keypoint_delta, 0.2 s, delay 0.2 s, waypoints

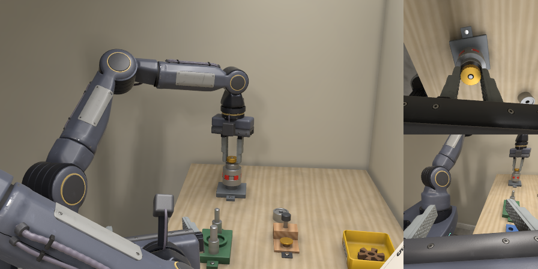R -83 356 670, -22 12 97, 97 -2 23, 110. L 86 453 1282, 0 100 0, 93 0 -36, 30. Base. Camera 560, 0 29 96, 100 0 0

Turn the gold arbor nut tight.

R500500500500500499500500499 L500501500528499488473499511 B500500500
